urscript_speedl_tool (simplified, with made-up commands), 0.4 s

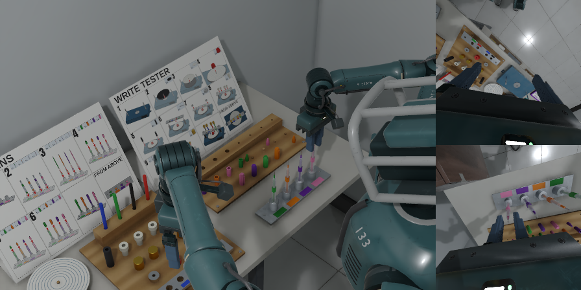R 219 1144 1263, 0 100 0, -72 0 -70, 22. L -101 931 766, 0 100 0, -27 0 -96, 110. Base. Camera 2134, -3 67 74, 100 4 0

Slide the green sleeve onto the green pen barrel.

right: speedl(in_tool([0.000, 0.000, -0.009, 0.00, 0.00, 0.00]), a=5)
right: rq_move(204)
left: speedl(in_tool([0.000, 0.000, 0.000, 0.00, 0.00, 0.00]), a=5)
left: rq_move(0)
set_base([0.000, 0.000, 0.000])
